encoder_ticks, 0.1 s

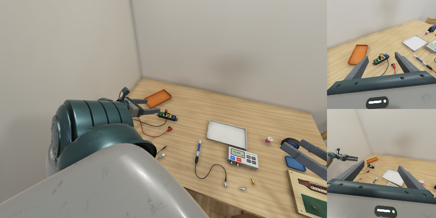R joints 30 27 -23 113 -92 64 -13, 574 -13 342, 18 95 -26, 88 -27 -38, 128. L joints -33 11 57 137 62 -67 164, 335 529 199, 84 5 -54, 14 -98 13, 100. Torso joints 820. Camera 96 65 763, 37 54 -75, 82 -57 0
2385,2350,1781,3339,1001,2772,1898,128,1677,2170,2698,3603,2753,1288,3914,100,820

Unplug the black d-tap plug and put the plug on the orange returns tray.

2385,2351,1782,3339,1002,2772,1898,128,1792,2176,2661,3620,2578,1116,4024,100,820
